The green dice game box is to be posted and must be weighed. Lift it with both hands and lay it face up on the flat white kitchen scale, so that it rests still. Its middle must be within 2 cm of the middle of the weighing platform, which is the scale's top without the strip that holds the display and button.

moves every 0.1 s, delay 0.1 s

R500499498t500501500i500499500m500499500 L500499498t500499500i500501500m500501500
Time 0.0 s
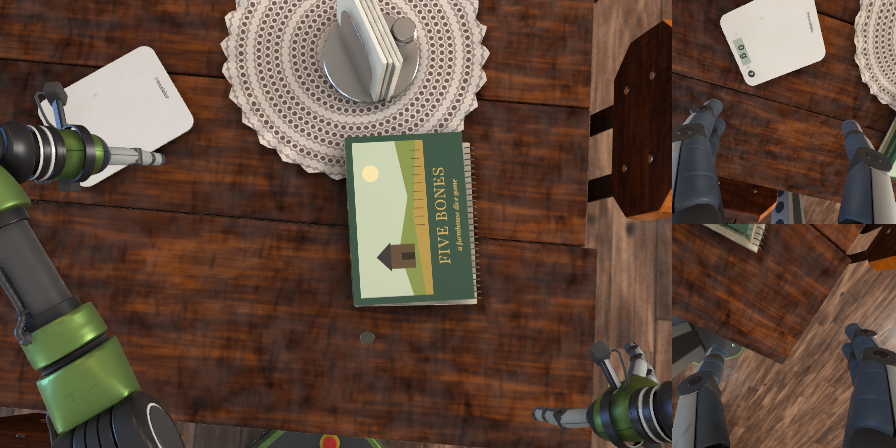C583 R586714220503599512586492550126t500425646i512574647m488574647e566647143 L423709295496599513600502509126t500575645i512426647m488426647e450659210

R499499503501501501500t500509500i500491500m500491500 L506499498500500499500t500491500i500509500m500509500
R496499509503503502500t500512500i500488500m500488500 L514499498499499498500t500488500i500512500m500512500
R493499519507506503500t500511500i500489500m500489500 L527500498497497495500t500489500i500511500m500511500
R490501527511509505500t500510499i500490499m500490499 L538502498495495493500t500489500i500511500m500511500
R489501531513511507500t500511500i500489500m500489500 L543504497494494491500t500489500i500511500m500511500
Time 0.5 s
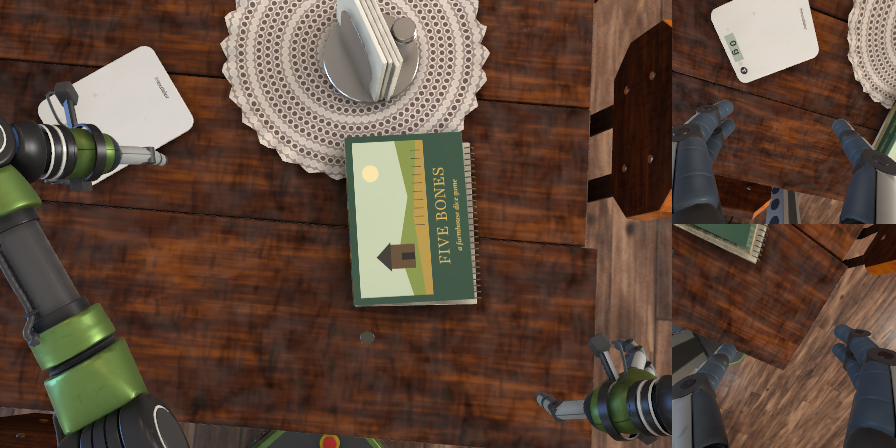C583 R585714223502599514588492548109t500436646i512562647m488562647e566646144 L427709295498599512599501510110t500564646i512437647m488437647e451659210

R489501531514513509500t500511500i500489500m500489500 L544505497493493490500t500489500i500511500m500511500
R490501529514514510500t500512500i500488500m500488500 L541505497493493489500t500489500i500511500m500511500
R491502527514515510500t500502500i500500499m500500499 L538505497493493489500t500490500i500510500m500510500
R491502525513515511500t500509500i500493500m500493500 L535506497493493489500t500491500
R491502523513515511500t500503500i500496500m500496500 L533506498493493489500t500498500i500502500m500502500
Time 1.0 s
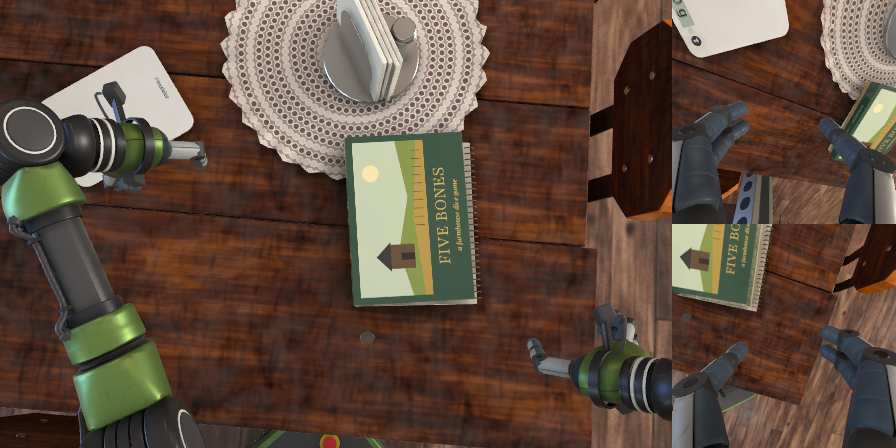C583 R580715238494594534596496527081t500450646i512549647m488549647e567645145 L446712294512599502597488521076t500547646i512454647m488454647e455660209

R492502522512515512500t500504500 L531507498493493489500t500493499i500506499m500506499
R492503521511515512500t500507499i500494500m500494500 L531507498494493489500t500482497i500515498m500515498
R492503521510515513500t500519497i500486499m500486499 L530507497494494490500t500494500i500505500m500505500
R492503521509516513500t500505500i500495500m500495500 L529508497494494490500t500505500i500497500m500497500
R493503520508515513500t500495500i500503500m500503500 L527508497494494490500t500511501i500492501m500492501
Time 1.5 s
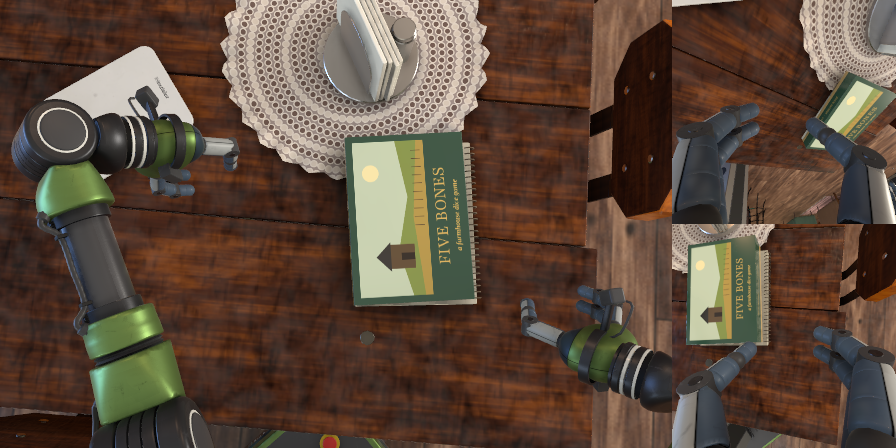C583 R577717248488586550599510507055t500465644i512537646m488537646e568644145 L459715293527596494592476532053t500534645i512464646m488464646e457661209

R493504518507515513500t500489501 L526508498494494491500
R494503515506513511500 L522506498495495492500
R496502510505510508500 L516505498497496494500
R498501505503506505500 L510502498
R499499501
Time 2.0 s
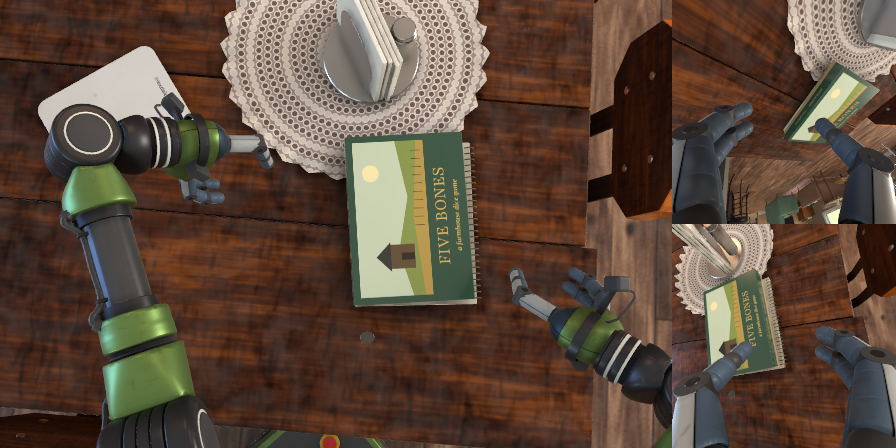C583 R574718256486579560596525490070t500456645i512543647m488543647e569641148 L469718293538592489586469541070t500544645i512457647m488457647e459661210

hold
hold
L500499499500500500500
hold
hold
hold
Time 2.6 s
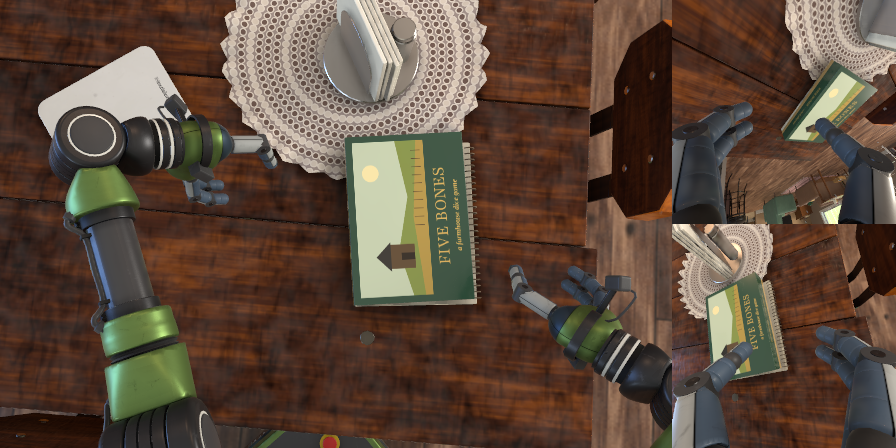C583 R574718256485578560596527489070t500456645i512543647m488543647e569641149 L470718293539591489585469541070t500544645i512457647m488457647e459661209

R499498497 L500498498
R499497497 L500498497
hold
R499498497
hold
hold
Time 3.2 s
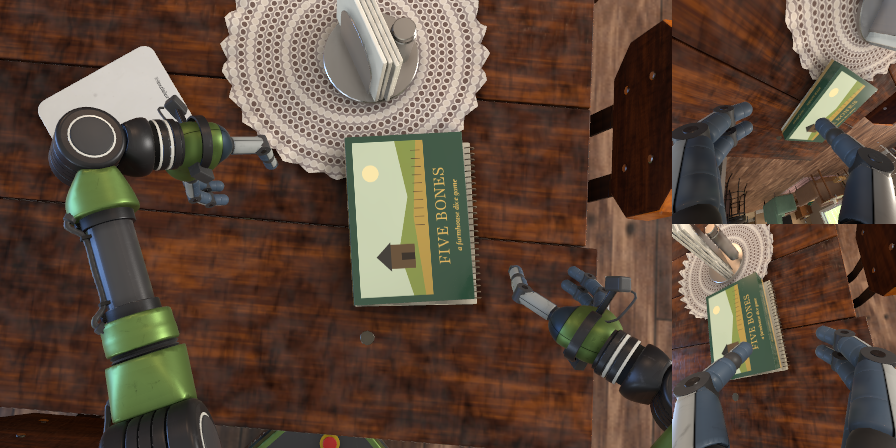C583 R574718256485578560596527489070t500456645i512543647m488543647e568642148 L470718292539591489585469541070t500544645i512457647m488457647e459661209

hold
L500498499
R499498498
Re500504499 Le500502502
Re499509497
Re498514495 Le500508501
Re498516495 Le500511501
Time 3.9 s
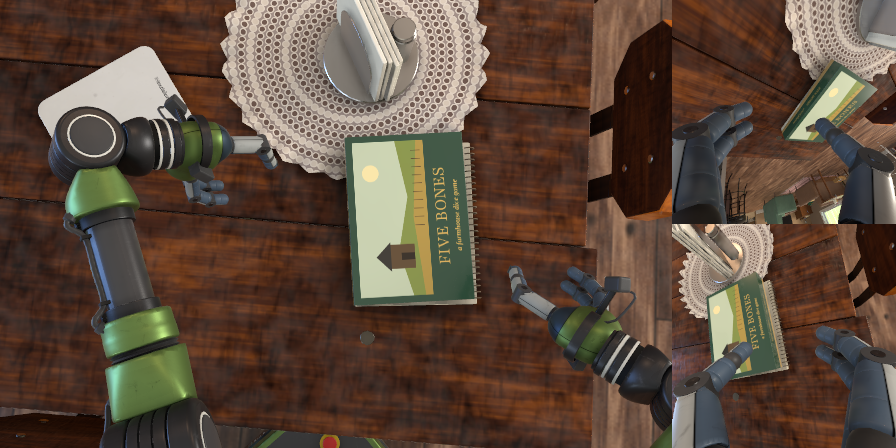C583 R574718256485578560596527489070t500456645i512543647m488543647e568643147 L470718292539591489585469541070t500544645i512457647m488457647e459662209

Re498518494 Le500512501
R500498498e498521494 L499498498e500515501
Re498523494 Le500517501
Re498525494 Le500519501
Re498526494 L500498499e500520502
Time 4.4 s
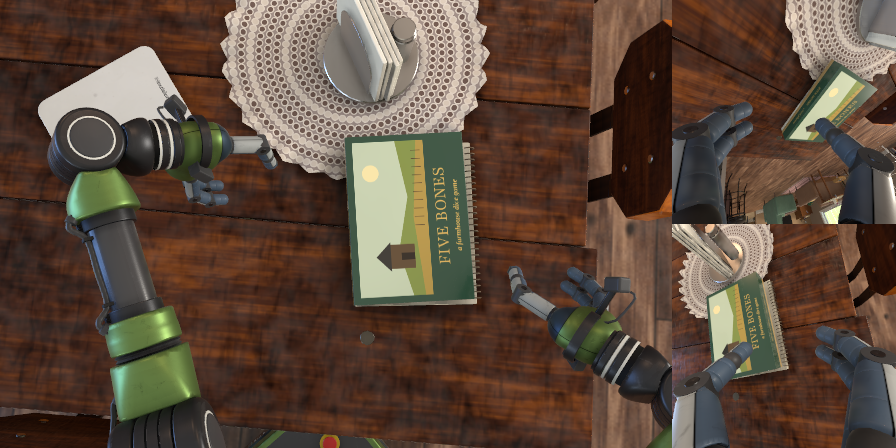C583 R574718256485578560596527489070t500456645i512543647m488543647e567652144 L470718292539591489585469541070t500544645i512457647m488457647e459667209

Re498527495 Le500521502
Re498528496 Le499523503
Re499529496 Le499524503
Re499529497 Le499525503
Re499529498 Le499525504
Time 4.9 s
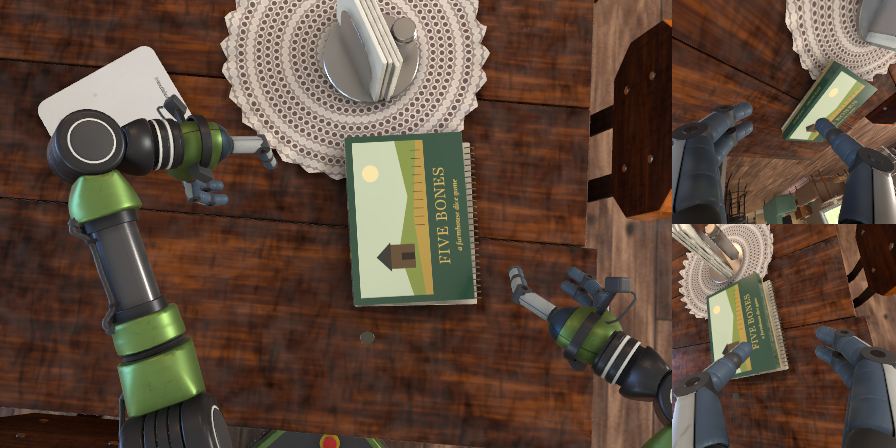C583 R574718256485578560596527489070t500456645i512543647m488543647e565664141 L470718292539592489585469541070t500544645i512457647m488457647e459677209

Re500528499 Le499525505
Re500528500 Le498525505
Re500527500 Le498525506
Re501527501 Le498524506
Re501526502 Le498524507
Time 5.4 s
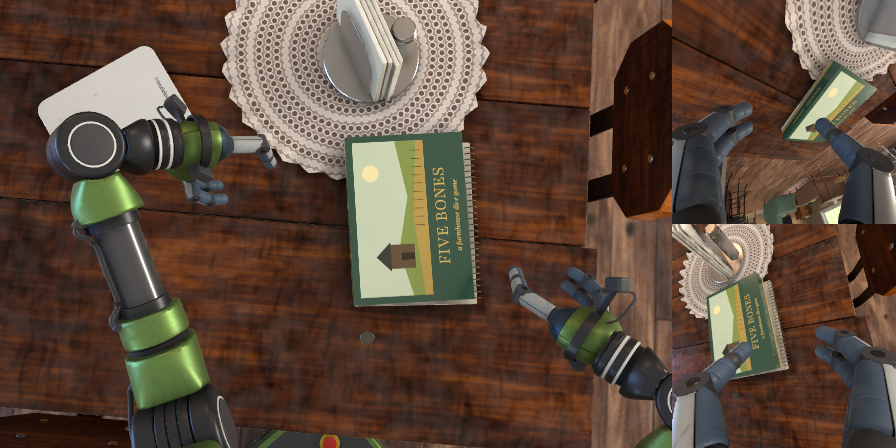C583 R574718256485578560596527488070t500456645i512543647m488543647e565676140 L470717292539591489585469541070t500544645i512457647m488457647e459687210

Re501526502 Le498524507
Re501525503 Le498524508
Re502525503 Le497523508
Re502524504 Le497523509
Re502524504 Le497523509
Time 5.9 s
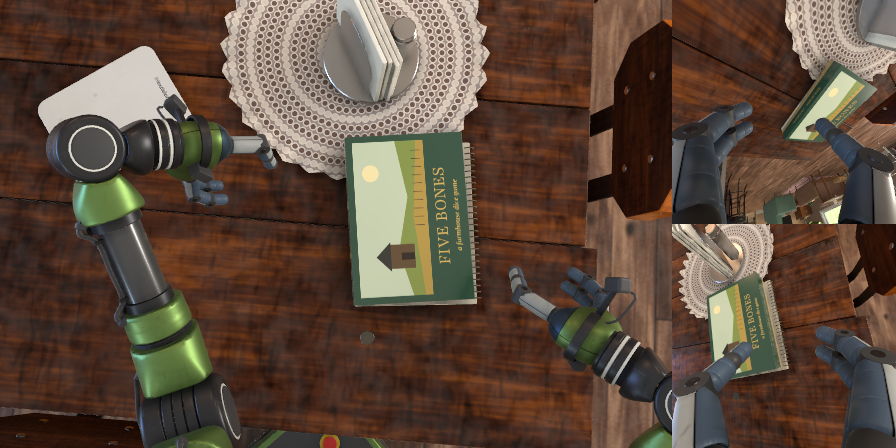C583 R574718256485578560596527489070t500456645i512543647m488543647e565687140 L470717292539591489585469541070t500544645i512457647m488457647e458697212

Re502524505 Le497523509
Re502523505 Le497522510
Re502522506 Le497521510
Re502522506 Le497521510
Re503521506 L500500498e497520510
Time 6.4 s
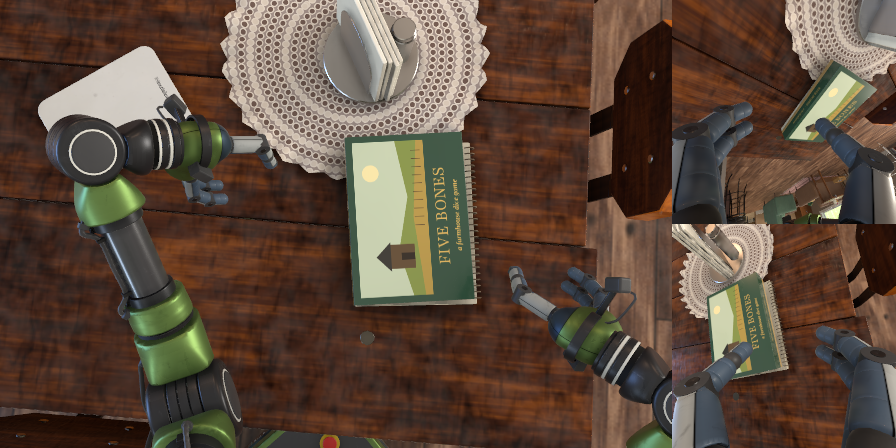C583 R574718256485578560596527489070t500456645i512543647m488543647e566697142 L470717292539591489585469541070t500544645i512457647m488457647e457707216

Re503519506 Le497518510
Re502515505 Le497515509
Re502512505 Le498512507
R500500498e502510504 Le498509506
Re501508503 Le498508506
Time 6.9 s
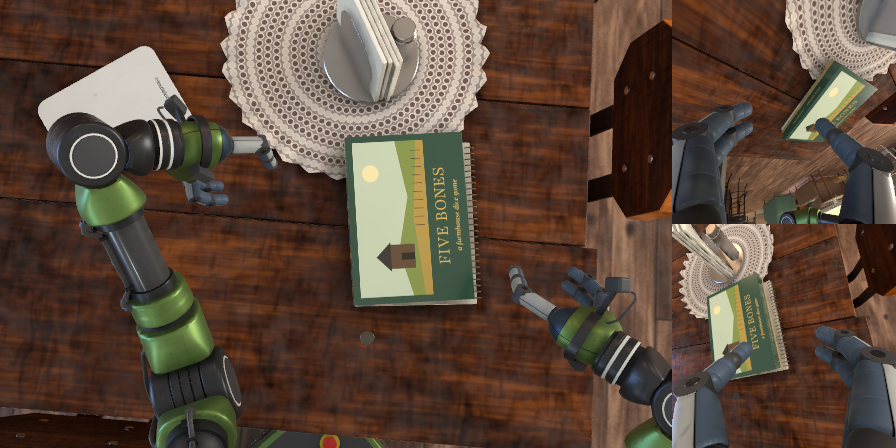C583 R574717256485578561596527489070t500456645i512543647m488543647e567705144 L470718292539591489585469541070t500544645i512457647m488457647e456714219

hold
Re501505503 L500500499e499505504
hold
hold
hold
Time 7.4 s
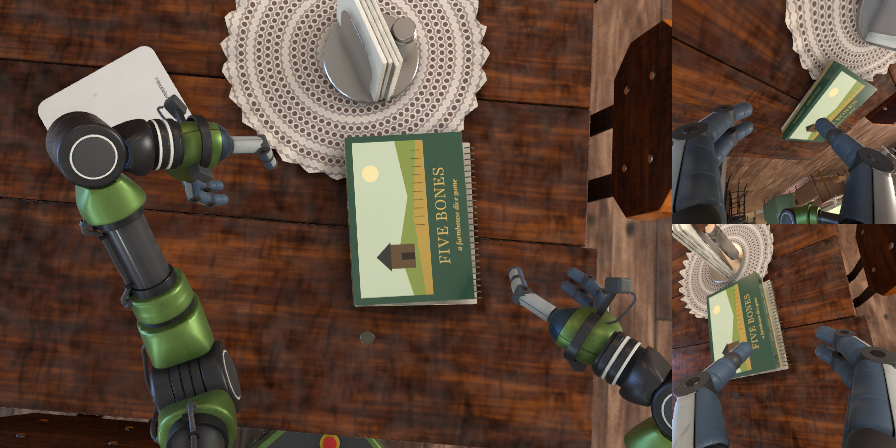C583 R574718255485578560596527489070t500456645i512543647m488543647e567708145 L470718292539591489585469541070t500544645i512457647m488457647e455717221

hold
R499500499t500501500i500499500m500499500 Lt500499500i500501500m500501500
R499501502501502503500t500509500i500491500m500491500 L503501498499499499500t500497500i500502500m500502500
R497502506502505505500t500512500i500488500m500488500 L507502498498498497500t500489499i500508499m500508499
R496503512503510510500t500512500i500488500m500488500 L514505498497497495500t500496500i500503500m500503500
R494504517504513513500t500508499i500494499m500494499 L519507498496496494500t500488498i500510499m500510499
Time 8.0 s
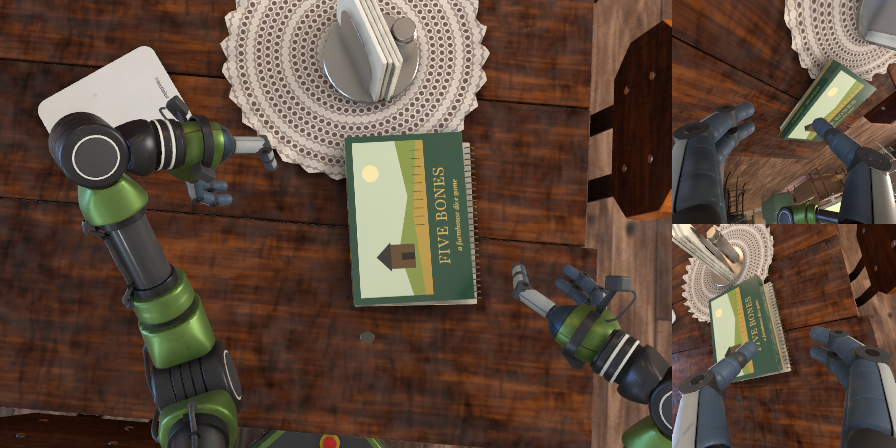C583 R574718257485577562594530486053t500464645i512535647m488535647e567708145 L471718292541591488584468543060t500538645i512461646m488461646e456717221

R493506520504515516500t500502500i500498500m500498500 L522509498495496493500t500504500i500498500m500498500
R492507522504516517500t500508498i500494499m500494499 L524510498495495492500
R491507523504516518500t500517495i500486497m500486497 L525511498495495492500t500507501
R491508524504516518500t500503500i500497500m500497500 L526512497495495492500
R491509525503516518500t500494502i500503501m500503501 L526512497495495492500
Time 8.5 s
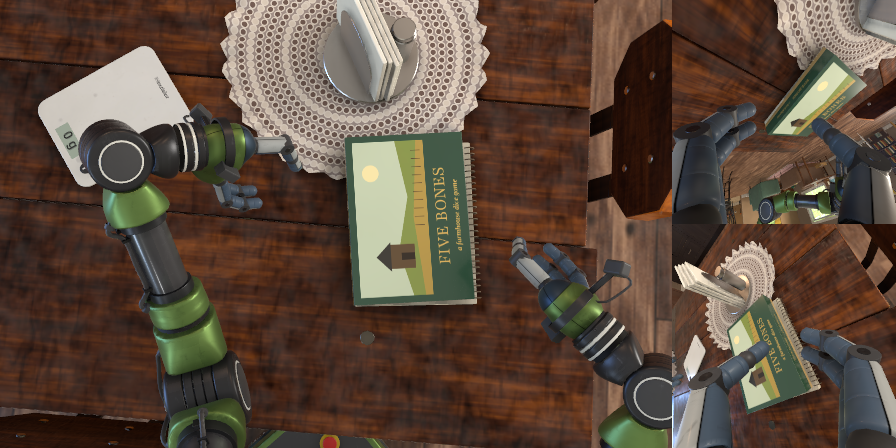C583 R571721267482570569580551469027t500479643i512523645m488523645e565710144 L481722292550585485578463551062t500540645i512461646m488461646e459720217

R491510526502516518500 L528513498496495492500
R490512529501516519500 L530516498496495493500
R489515531501515518500 L532519498496495493500
R489520533501512515500 L534523497496496495500
R488523534501509511500 L535525497498497496500
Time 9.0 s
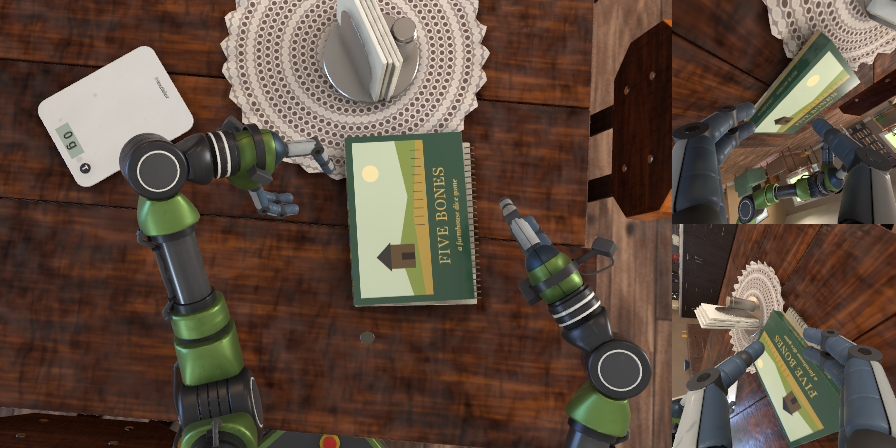C583 R567726279480563575555570455042t500469645i512529646m488529646e562708146 L493729291560578483570459558063t500541645i512461646m488461646e463723212

R491521527 L529523497
R493516518 L520517498
R497509508 L510509498
L504503498500500500500
hold
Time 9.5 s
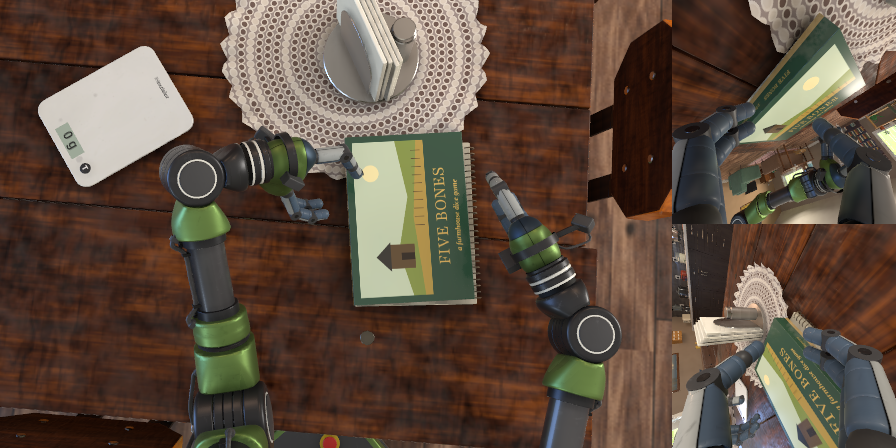C583 R564733288480561576547574453042t500469646i512529646m488529646e561701154 L502737291562576483568458560063t500541645i512461646m488461646e467726207

hold
hold
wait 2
R499506498 L501506499
R498515499 L502514500
R496524499 L504525500
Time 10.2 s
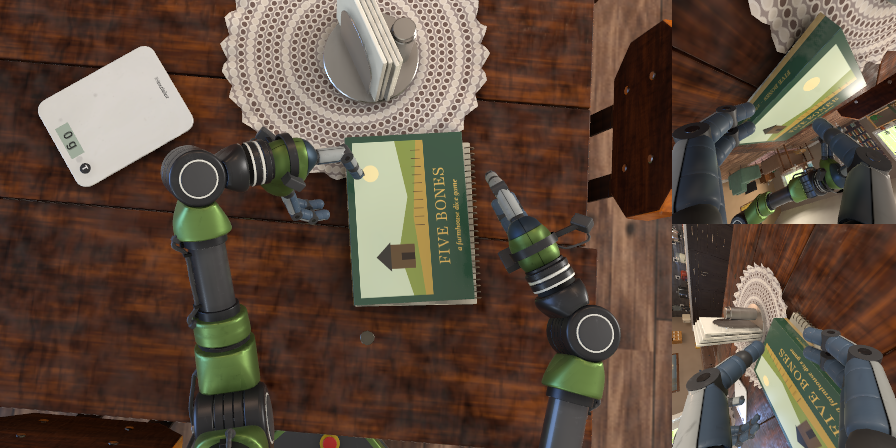C583 R564734289480561576548574453042t500469646i512529646m488529646e561700155 L503738291562576483568458560063t500541645i512461646m488461646e467726207

R494529499 L506530501
R490527499 L510528500
R487522498 L514522500
R485514497 L516514500
R485507497 L516507500
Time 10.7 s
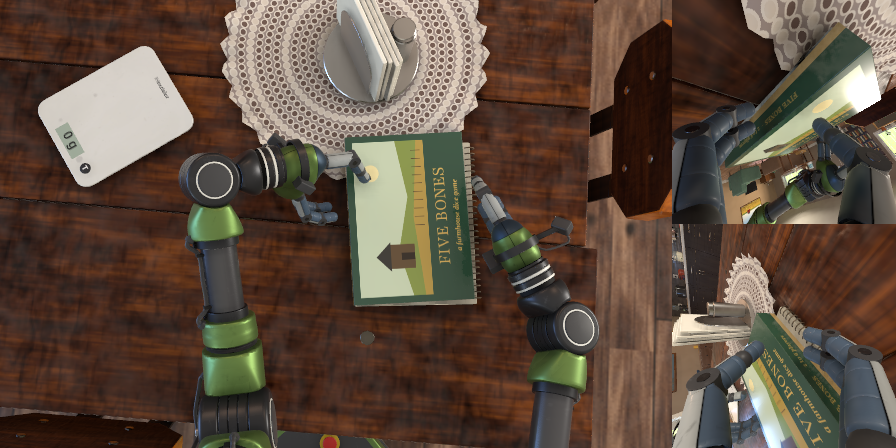C583 R560745289480561576548574453042t500469646i512529646m488529646e560697158 L507749291562576482568459560063t500541645i512461646m488461646e468726205

R486503497 L514503499
R488499497 L513500499
R489499498 L511499499
R492498498 L509499499
R493499498 L507499499
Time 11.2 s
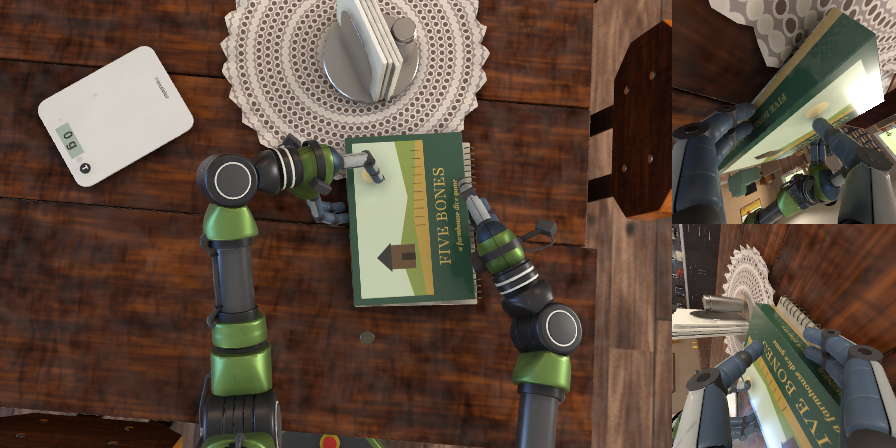C583 R556747289480561577548574453043t500469646i512529646m488531647e558698157 L512750292562577482569459560065t500541645i512461646m488456646e470727205

Lm500506501
R495498497 L504497498m500509501
R495495497m500496500 L503494498m500511501
R495489497m500495500 L503489498m500513501
R496483497m500494499 L502483498m500515501
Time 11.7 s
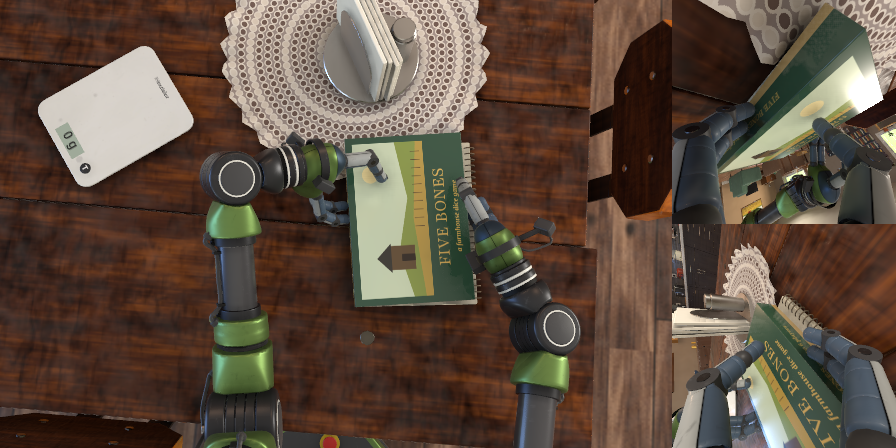C583 R555746289481561577548574453045t500469646i512529646m488533647e557699157 L513749292561577482569459560068t500541645i512460646m488452646e470726205

R496477498m500491499 L502477498m500518500
R496474497m500489498 L502474498m500519500
R496476498m500487498 L502476498m500520499
R496479498m500486498 L502480499m500521499
Rm500485497 L502487499m500523498
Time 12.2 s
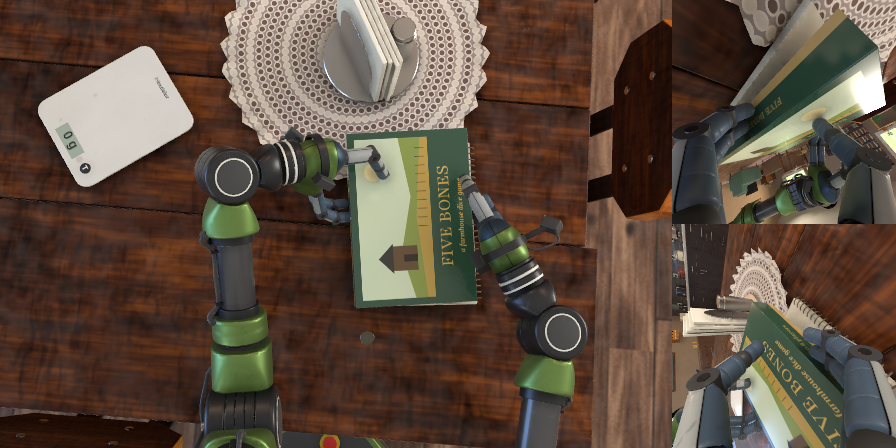C583 R555738289481561577549574453046t500469646i512529646m488536647e556702154 L513741291561577482569459559067t500541645i512460646m488453647e470726206

R496492498m500484497 Lm500524498
Rm500484497 Lm500524497
Rm500484497 Lm500525497
Rm500484497 Lt500495500i500504500m500508499
Rm500483496 Lt500494500i500505500m500505500
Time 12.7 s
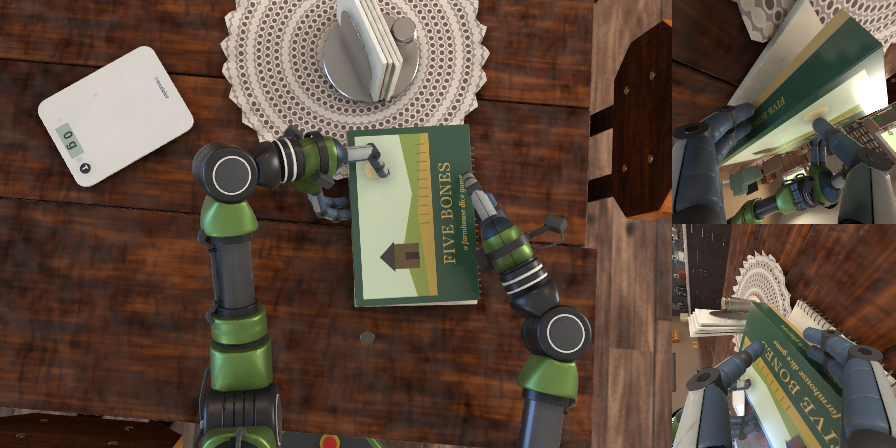C583 R556736289481561577549574453044t500469646i512529646m488533647e556703153 L512739292561577482569459559066t500541645i512460646m488456647e470726207

R492497498 L500497499m500504500
R487495498m500485496 L495495499m500506500
R477492498 L484491499
R464487499 L471487500
R450483499m500487497 L457483501500498499500
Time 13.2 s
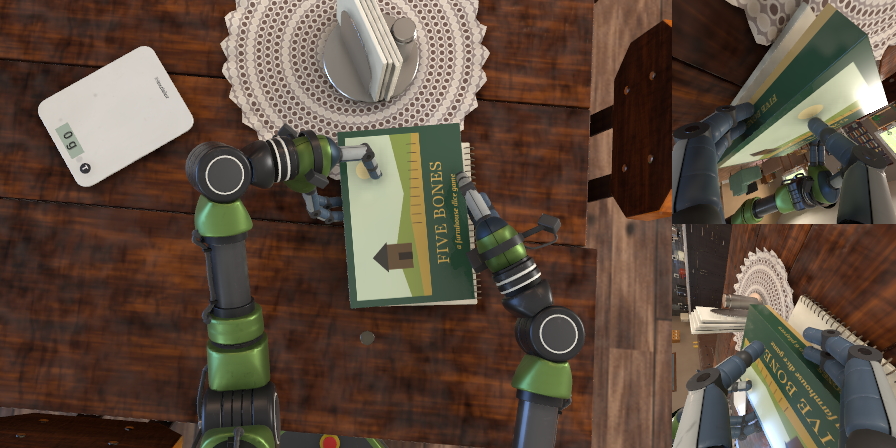C583 R552735289481561577548574453042t500469646i512529646m488528646e555704153 L509738292561577482569459560064t500535645i512460647m488450646e469726208

R439480499500499501500 L446481503500497499500t500501500i500504500m500508500
R433479498500498502500 L439480504500496499500m500507500
R431479497500497502500 L436480504500495499500t500502500i500503500
R430480497500496502500m500489498 L435481504500495499500t500501500i500505500m500509501
R430481496500496501500 L435482504499494500500t500498500i500506500m500511501
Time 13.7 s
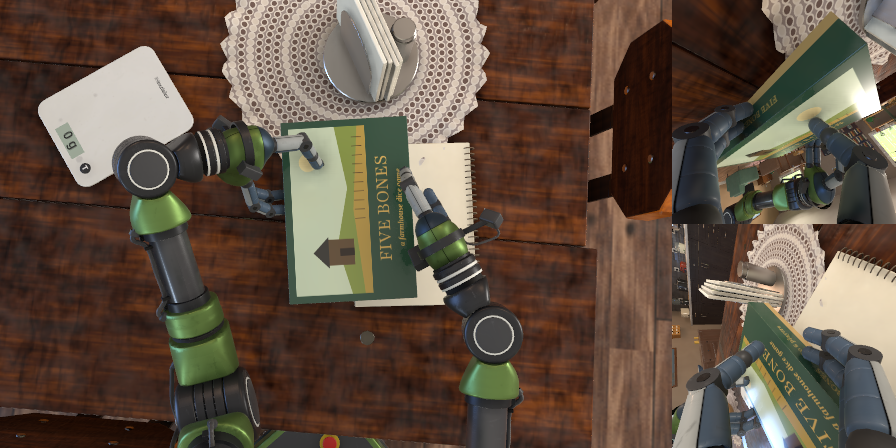C583 R529728289479562576549574454042t500469646i512529646m488527646e546706152 L486731294562577485566458562066t500537645i512459647m488448646e461723212

R429481496500496501500m500490498 L434482505499494500500
R429482496500496502500m500490498 L434483506499494500500
R429482496500496502500 L434484506500494500500
R429484496500495502500m500490498 L434485506500494500500
R428485496 L433487505500494500500
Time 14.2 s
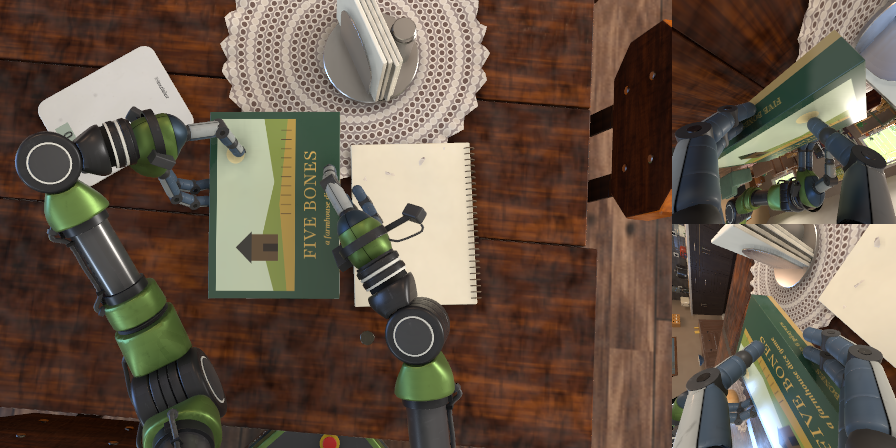C583 R502721289475562575552574456042t500469646i512529646m488529647e535704153 L458725298563577489562458566064t500535645i512462647m488446646e450718217

R428486496500496501500m500490497 L433488505500494499500
R427488496500497501500m500490497 L433489504500494499500t500501500i500501500m500511501
R427489497500497501500 L433491504t500502500i500499500
R431492497500497502500m500490497 L438493503500496500500t500503500i500498500m500510501
R439494497 L445496502t500503500
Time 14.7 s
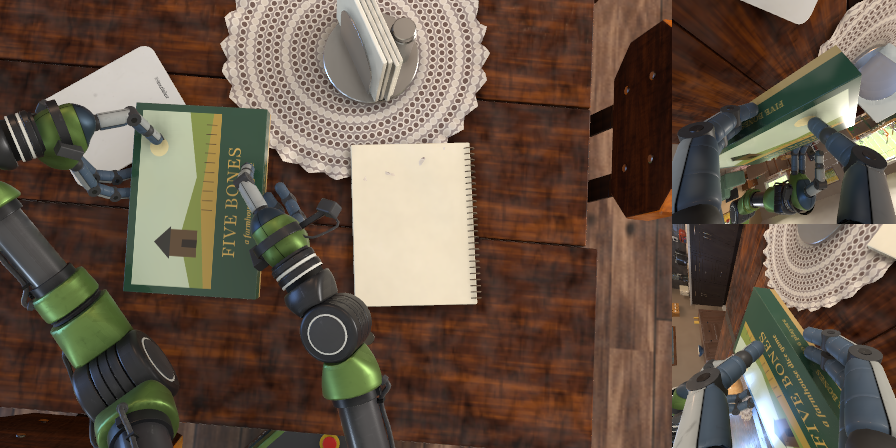C583 R474718290472562574554573459043t500469646i512529646m488530647e524698157 L430721301564576493558458570065t500536645i512464647m488444646e435708223

R452496497 L458497500499497500500t500501500i500500499m500513501
R467497497 L473498499t500497500i500502500m500515501
R481497497m500488497 L486499499
R490497496 L495499499
hold
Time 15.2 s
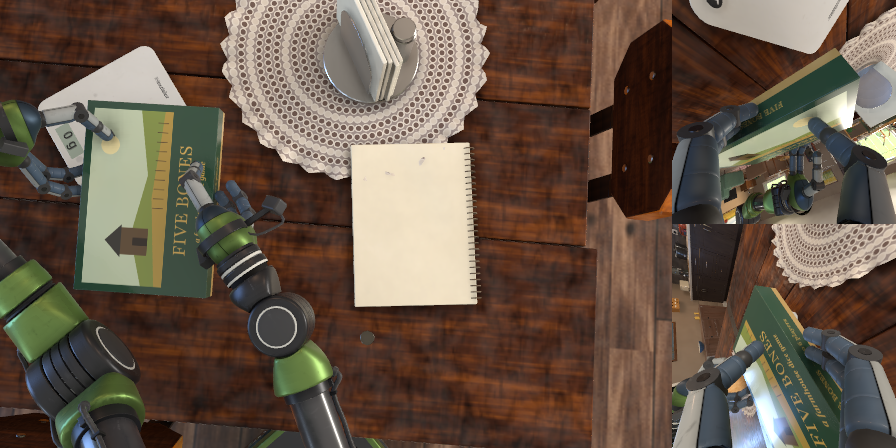C583 R459718290471562573554574459043t500469646i512529646m488531646e515690160 L416721302564577494557458571065t500535645i512464647m488443646e425699227

hold
hold
R496498496m500488498 L502500498t500501500
R496504496m500487498e498506501 L502506498t500502500i500499500m500514501e500509500
R497512496e498516501 L502515498t500503500i500498500m500513501e500518500
R497522496e498524500 L503525498t500503500i500497500m500512501e501527499
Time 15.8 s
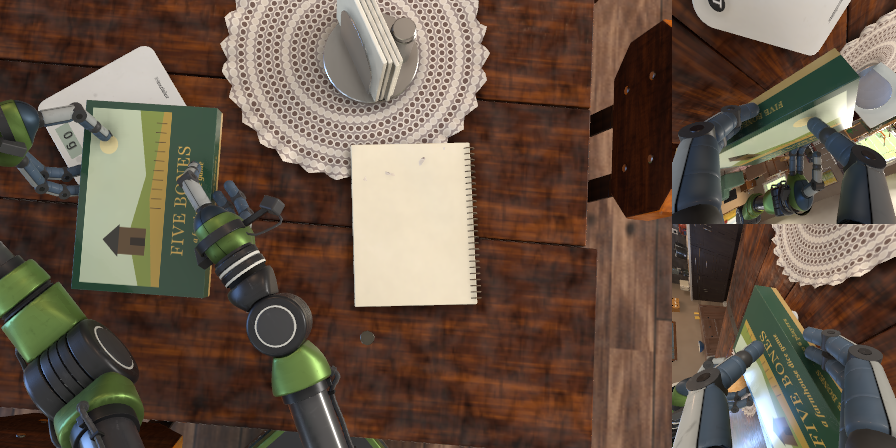C583 R459718290471562573554574459043t500469646i512529646m488531647e515690161 L415721302564577494557459571064t500535645i512465647m488443646e425699227

R497529496e498525501 L503531499t500501500i500499500m500513501e501529499
R497529496e498524501 L503532499t500498500i500501500m500515501e501529499
R497527496m500487497e498524501 L502529499e501528499
R497524496e498524501 L502527498e500528500
R497523496e498525501 L502525498e500528500
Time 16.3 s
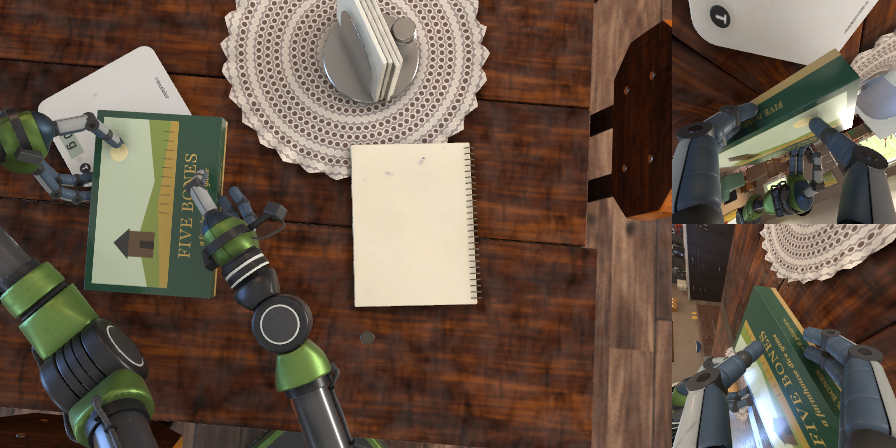C583 R459730290471562573554574459043t500469646i512529646m488530647e515700161 L415734302564577494557459571066t500536645i512464647m488443646e425710227

R497520496e498526500 L503523498e500528500
R497514496e498524500 L503517499e500525500
hold
hold
hold
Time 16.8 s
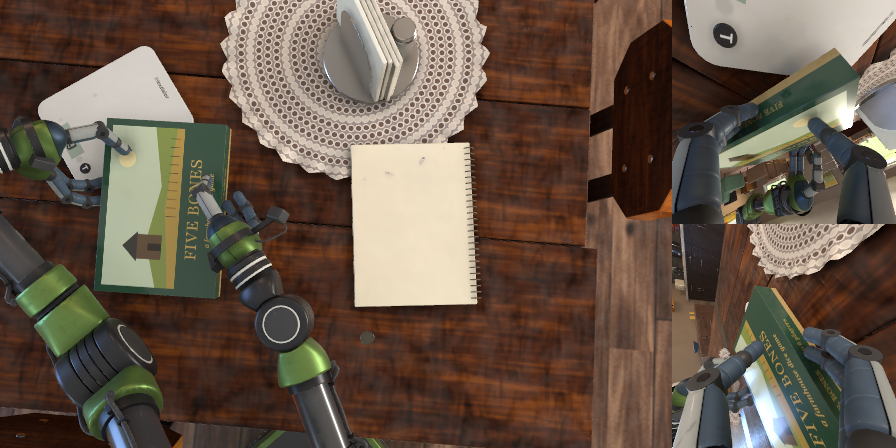C583 R459740290471562573554574459043t500469646i512529646m488530647e515711161 L415743302564577494557459571065t500535645i512464647m488443646e425720227

hold
hold
Rm500486496 Lm500514501
Lt500501500
R497501495 L502502498
R497505493500500502500m500487497 L502506498500498500500i500499500
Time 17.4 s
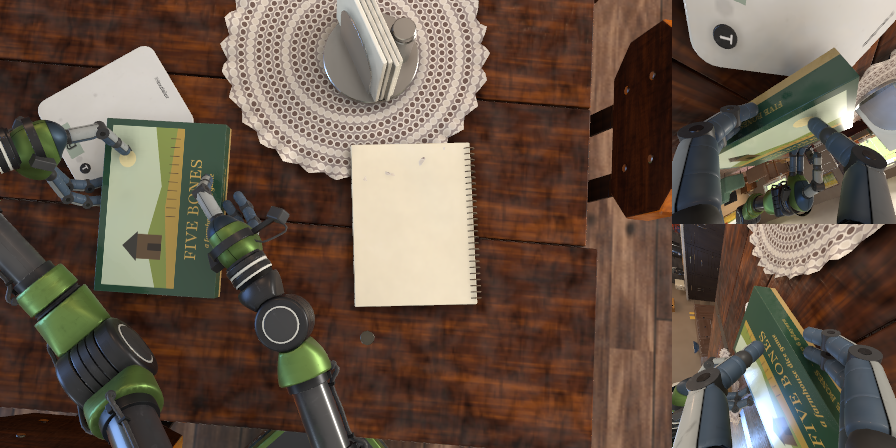C583 R459739290471562573554574459042t500469646i512529646m488529646e515711161 L415743302564577494557459571065t500536645i512464647m488443646e425721227

R497511492499500504500 L502509498499498501500t500499500i500500499
R498512494499500505500 L503510499499498503500i500501500m500515501
R498513495499499506500 L503509499499499503500
R499512497499500505500 L504509499499499503500
R498511497499500505500m500488498 L503509499499499502500
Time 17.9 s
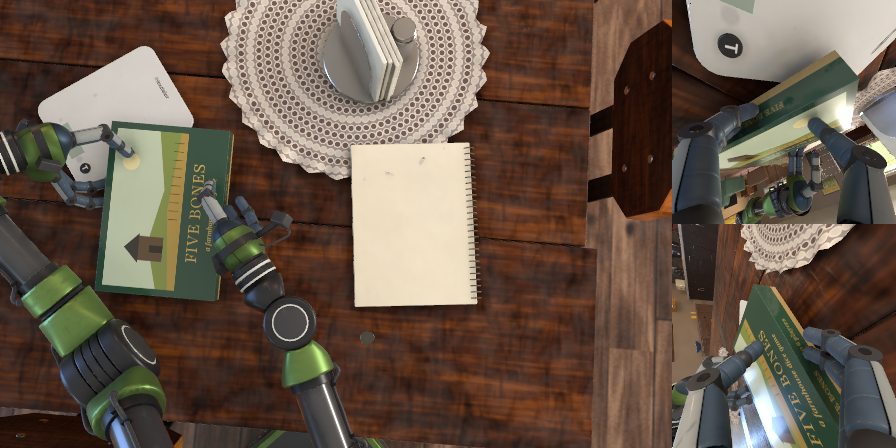C583 R459745289468561572551575459042t500469646i512529646m488529646e515712160 L415747302561579494558461571064t500535645i512465646m488443646e425722226

R498509497 L503509499499498502500
R497506496m500489498 L503508499t500501500i500499500m500514501
R497504496 L503507498t500505500i500496500m500517500
R497502496 Lt500506500m500520500
L503506499t500506500m500522500
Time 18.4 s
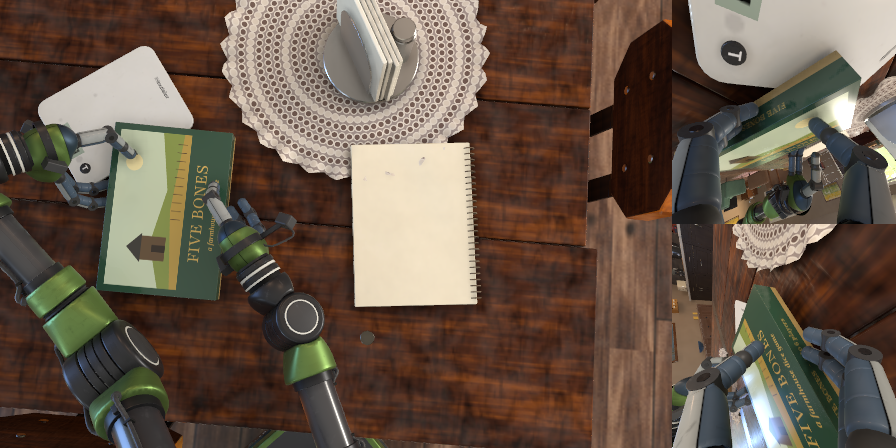C583 R460749289467561572549576458041t500469646i512529646m488526646e515710162 L415749302558581493559464572066t500537645i512463647m488446646e426722226

Rm500493499 Lm500524500
Rm500495499 Lm500526500
Lm500528499
Rm500496500 Lm500529499
Rt500494500i500507500m500504500 L504503500t500510500i500490500m500520501
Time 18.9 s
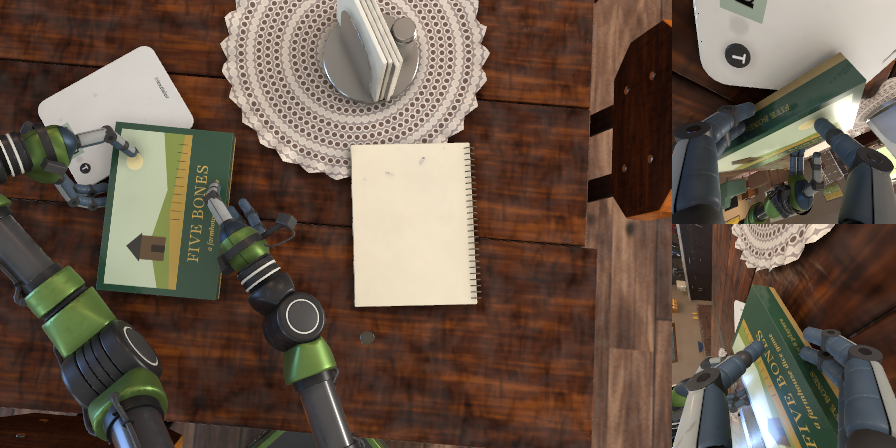C583 R460750289467561572549576458040t500469646i512529646m488525646e515709162 L414750301558581493560464571071t500543645i512461647m488449646e426722226

R499499496t500486500i500515500m500515501 L502503501t500521500i500481500m500511503
R502499495t500483500i500518500m500522501 L499502501t500523499i500482500m500508503
R506498495m500522500 L495500501t500511500m500504503
R511495495m500517499 L491497499t500501500m500499502
R515493495m500506500 L488494499t500496501m500492500
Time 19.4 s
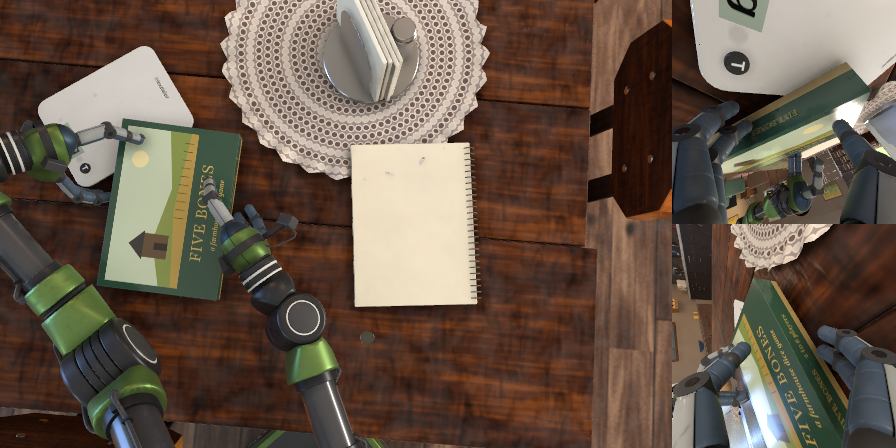C583 R461750289466561572549576458076t500453646i512546647m488547647e516711161 L414751302559581493559463572097t500564645i512443647m488456649e426722227

R516490495m500499500 L486491499t500497500m500488498
R518488494 L485488499t500498500m500488497
R517485493m500497500 L486486498
R516482491m500498500 L488482496
R514479490 L492480493m500498499
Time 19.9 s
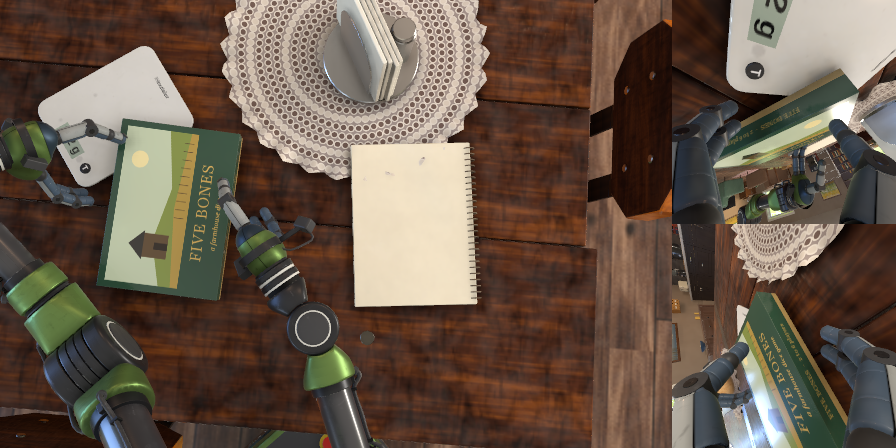C583 R467746287466561572549577458079t500452646i512547647m488549646e520718157 L408747302559580494558463572100t500560646i512442647m488443647e422717228

R513477489 L495478491
R511479488 L498479490
R508483489 L500483490
R505489491 L501488492
R502493494
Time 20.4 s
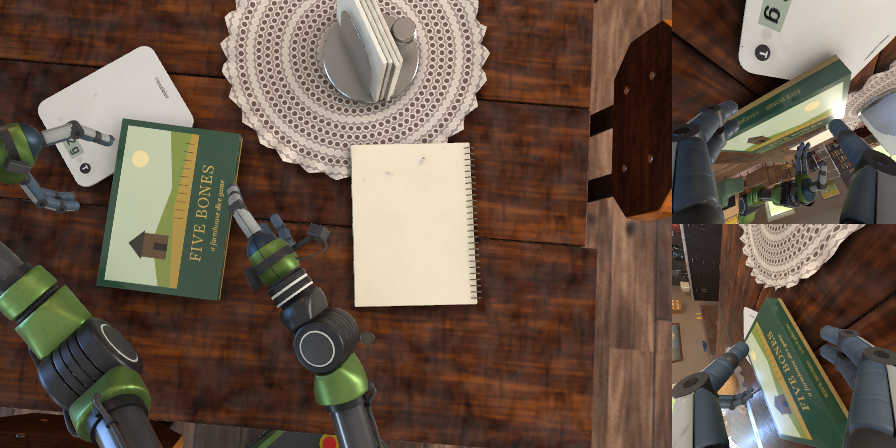C583 R472738283466561572548577458079t500452646i512547647m488548646e523724153 L407740299559581494558463572101t500560646i512442647m488442646e421717227

L501497497
hold
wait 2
R500496498 L500495498
R500489498e499490501 L500489498e499489501
R500481499e499480501 L500481498e499480501
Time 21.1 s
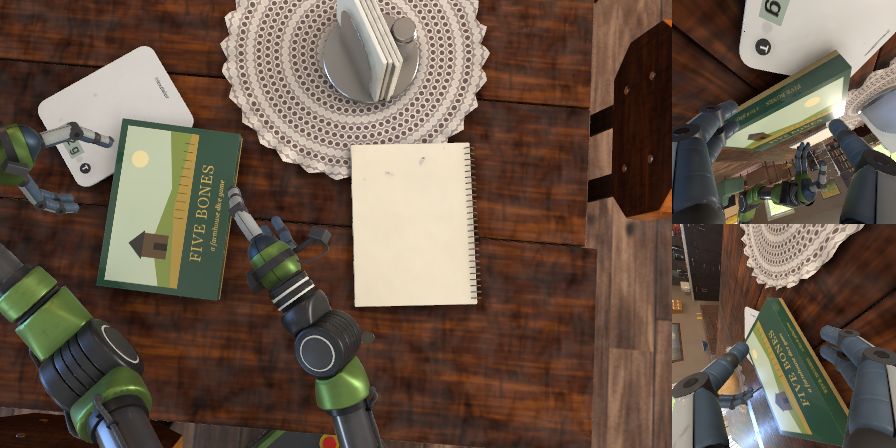C583 R472737283466561572548577458079t500452646i512547647m488548646e523725152 L407738299559580494558463573101t500560646i512442647m488442646e421718227

R500472499e499472502 L500473499e499472501
R500466498e499470502 L500467498e498469502
R500465498e499470502 L500466498e498469502
R500468498e499471502 L500467499e498469502
R500471498e499471501 L500471499e499470502
